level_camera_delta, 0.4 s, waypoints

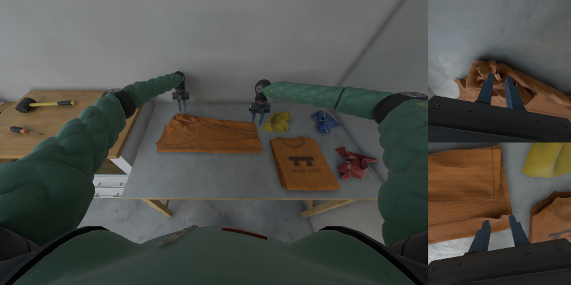R 265 644 631, -1 94 -34, 100 0 0, 36. L -233 695 817, 0 91 -42, 100 0 0, 22. Base. Head 0 53. Camera 1552, 0 80 60, 100 0 0

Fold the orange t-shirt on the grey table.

R499498498500500500500 L498521490500500500500 B500500500 E500500
